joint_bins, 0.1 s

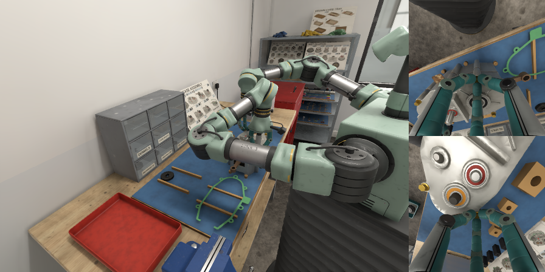R joints 111 10 -108 78 -96 98 -168, 542 -22 133, 0 0 -100, 93 35 0, 7, tips 0 -11 147, 11 6 146, -10 5 146. L joints 86 25 -64 124 -139 147 162, 371 89 134, 0 0 -100, -51 86 0, 6, tips 0 11 146, 9 -6 146, -11 -5 146. Torso joints 352. Base. Camera -47 655 567, 72 -51 -47, -60 -80 -6

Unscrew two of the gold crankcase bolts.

127 128 129 128 127 129 167 17 128 127 128 130 128 128 127 129 128 132 130 123 128 138 117 95 16 128 130 128 129 127 128 126 127 128 128 128 128 128
